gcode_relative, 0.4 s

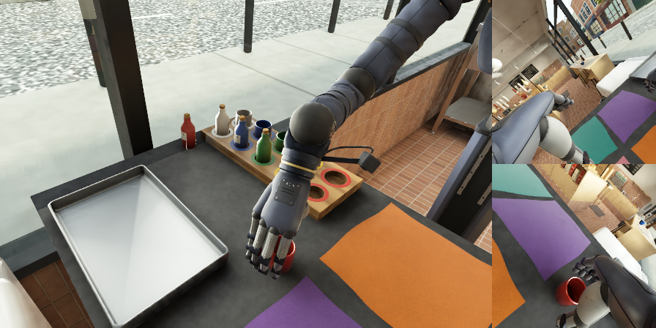R 663 -153 41, 0 0 -100, 93 36 0, 81, tips 15 -1 124, 21 95 125, 4 95 125, -13 96 122, -27 96 106. L 509 190 322, 41 -9 -91, -89 19 -42, 96, tips 15 12 123, 21 -106 124, 4 -106 125, -13 -107 122, -28 -104 102. Base. Camera 948 45 479, -55 -58 -60, -75 66 4

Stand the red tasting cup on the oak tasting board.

T1 G91 G1 X0.0 Y0.0 Z0.0 A0.0 B0.0 C0.0 S57.4
T1 M100 (thumb) 0.0 10.0 0.0
T1 M100 (index) 0.0 -10.6 0.0
T1 M100 (middle) 0.0 -10.5 0.0
T1 M100 (ring) 0.0 -12.0 0.0
T1 M100 (little) 0.1 -11.7 2.1
